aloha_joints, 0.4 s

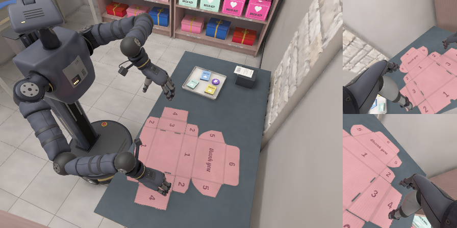R joints 52 31 -22 77 40 -86 0, 669 -310 113, -7 -4 -100, 98 21 -7, 85, tips 15 -3 125, 21 96 127, 4 99 126, -13 99 122, -28 99 105. L joints 111 12 -82 84 74 -94 71, 570 -26 341, -2 0 -100, -100 -2 1, 96, tips 15 12 123, 21 -106 124, 4 -106 125, -13 -107 122, -28 -104 102. Torso joints 640. Base. Camera 833 -561 987, -21 57 -80, 93 36 1
[1.933, 0.203, -1.436, 1.460, 1.295, -1.632, 1.244, 1.00, 0.015, 0.012, 0.123, 0.021, -0.106, 0.124, 0.004, -0.106, 0.125, -0.013, -0.107, 0.122, -0.028, -0.104, 0.102, 0.909, 0.537, -0.378, 1.348, 0.698, -1.505, -0.002, 0.89, 0.015, -0.003, 0.125, 0.021, 0.096, 0.127, 0.004, 0.099, 0.126, -0.013, 0.099, 0.122, -0.028, 0.099, 0.105, 0.640, 0.000, 0.000, 0.000]

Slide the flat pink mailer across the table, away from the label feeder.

[1.795, 0.343, -1.503, 1.583, 1.197, -1.539, 1.261, 1.00, 0.015, 0.012, 0.123, 0.021, -0.106, 0.124, 0.004, -0.106, 0.125, -0.013, -0.107, 0.122, -0.028, -0.104, 0.102, 0.937, 0.503, -0.396, 1.241, 0.681, -1.439, -0.040, 0.70, 0.015, 0.019, 0.126, 0.021, 0.092, 0.128, 0.004, 0.091, 0.126, -0.012, 0.095, 0.122, -0.027, 0.095, 0.107, 0.640, 0.000, 0.000, 0.000]
